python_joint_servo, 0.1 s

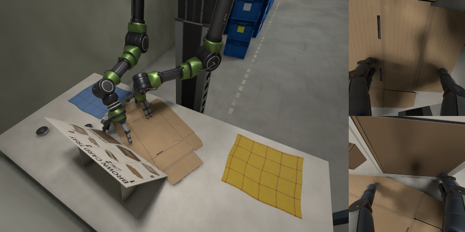R joints -15 16 71 37 -69 83, 604 -25 37, 33 -1 -95, 13 -99 6, 126, tips 0 -75 146, 12 74 146, -12 74 147. L joints -33 2 87 39 -80 100, 388 -57 17, 2 0 -100, -33 -95 -1, 126, tips 0 76 145, 12 -75 146, -12 -75 146. Torso joints 712. Base. Camera 818 469 693, -54 -37 -76, -55 83 -2
right.servo_j([-0.268, 0.279, 1.247, 0.646, -1.204, 1.442])
right.gripper.move(0.126)
right.move_thumb(0.000, -0.075, 0.146)
right.move_index(0.012, 0.074, 0.146)
right.move_middle(-0.012, 0.074, 0.147)
left.servo_j([-0.573, 0.034, 1.525, 0.673, -1.400, 1.744])
left.gripper.move(0.126)
left.move_thumb(0.000, 0.076, 0.145)
left.move_index(0.012, -0.075, 0.146)
left.move_middle(-0.012, -0.075, 0.146)
torso.move(0.712)
base.move(0.000, 0.000, 0.000)

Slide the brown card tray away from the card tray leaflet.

right.servo_j([-0.257, 0.297, 1.217, 0.664, -1.212, 1.407])
right.move_index(0.012, 0.072, 0.147)
left.servo_j([-0.570, 0.039, 1.474, 0.680, -1.376, 1.720])
left.gripper.move(0.119)
left.move_thumb(0.000, 0.071, 0.147)
left.move_index(0.012, -0.064, 0.150)
left.move_middle(-0.012, -0.066, 0.149)
torso.move(0.711)
